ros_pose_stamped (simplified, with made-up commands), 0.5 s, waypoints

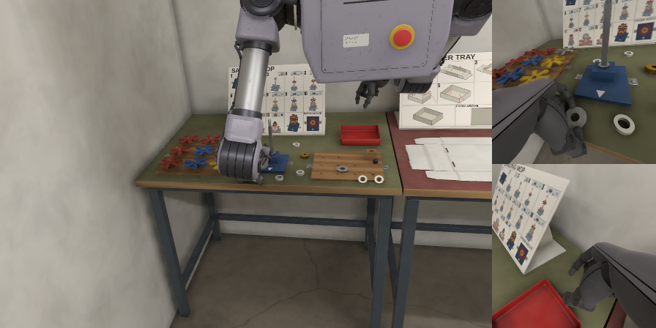R 648 -99 904, -15 33 -93, 94 33 -4, 18, tips 14 24 124, 23 70 125, 5 43 74, -11 40 66, -27 38 59. L 274 312 776, 18 -36 -91, -85 -52 4, 21, tips 16 -21 107, 23 -69 109, 5 -44 72, -11 -40 64, -27 -38 58. Base. Camera -917 151 1494, 87 14 -47, 11 -99 -10
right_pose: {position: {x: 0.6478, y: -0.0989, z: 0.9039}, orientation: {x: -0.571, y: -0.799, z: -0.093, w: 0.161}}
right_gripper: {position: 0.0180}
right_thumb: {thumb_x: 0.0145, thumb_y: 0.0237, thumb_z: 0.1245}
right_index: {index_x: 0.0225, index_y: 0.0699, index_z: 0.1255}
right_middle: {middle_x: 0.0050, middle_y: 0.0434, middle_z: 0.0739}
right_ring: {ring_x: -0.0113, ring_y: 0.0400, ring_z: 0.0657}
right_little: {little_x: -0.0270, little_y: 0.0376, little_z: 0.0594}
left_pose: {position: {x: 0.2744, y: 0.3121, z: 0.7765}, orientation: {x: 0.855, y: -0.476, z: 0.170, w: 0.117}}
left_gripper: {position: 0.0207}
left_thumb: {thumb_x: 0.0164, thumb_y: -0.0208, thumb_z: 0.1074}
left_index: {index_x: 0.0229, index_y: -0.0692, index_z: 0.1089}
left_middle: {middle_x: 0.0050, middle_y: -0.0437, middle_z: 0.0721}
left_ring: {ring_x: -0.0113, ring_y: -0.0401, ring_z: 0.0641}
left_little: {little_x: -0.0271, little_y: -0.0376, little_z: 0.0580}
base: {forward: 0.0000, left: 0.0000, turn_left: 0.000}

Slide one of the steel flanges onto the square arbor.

right_pose: {position: {x: 0.6478, y: -0.0988, z: 0.9040}, orientation: {x: -0.571, y: -0.799, z: -0.093, w: 0.161}}
right_gripper: {position: 0.0176}
right_thumb: {thumb_x: 0.0145, thumb_y: 0.0239, thumb_z: 0.1244}
right_index: {index_x: 0.0226, index_y: 0.0703, index_z: 0.1253}
right_middle: {middle_x: 0.0050, middle_y: 0.0434, middle_z: 0.0732}
right_ring: {ring_x: -0.0114, ring_y: 0.0400, ring_z: 0.0658}
right_little: {little_x: -0.0274, little_y: 0.0379, little_z: 0.0597}
left_pose: {position: {x: 0.2888, y: 0.3058, z: 0.8334}, orientation: {x: 0.855, y: -0.476, z: 0.169, w: 0.117}}
left_gripper: {position: 0.0047}
left_thumb: {thumb_x: 0.0167, thumb_y: -0.0323, thumb_z: 0.1052}
left_index: {index_x: 0.0219, index_y: -0.0590, index_z: 0.1051}
left_middle: {middle_x: 0.0050, middle_y: -0.0437, middle_z: 0.0663}
left_ring: {ring_x: -0.0114, ring_y: -0.0407, ring_z: 0.0584}
left_little: {little_x: -0.0271, little_y: -0.0376, little_z: 0.0540}
base: {forward: 0.0000, left: -0.0001, turn_left: 0.000}
